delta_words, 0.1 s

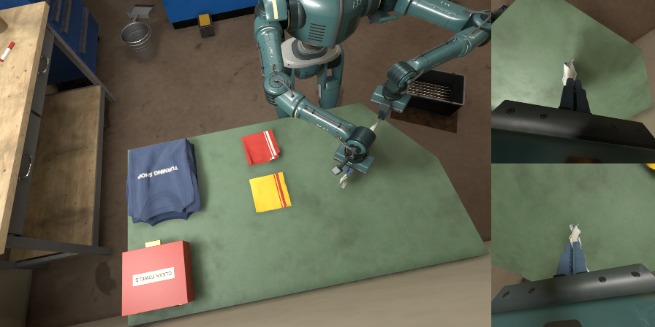R 297 859 316, 11 99 -8, -79 13 59, 2. L 456 857 537, 12 99 -8, 79 -14 -59, 2. Base. Camera 1843, -7 92 38, 100 8 0

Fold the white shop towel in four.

R right 2 down 1 near 2 tipaway 0 close 2 L away 2 ccw 1 close 2 B500500500
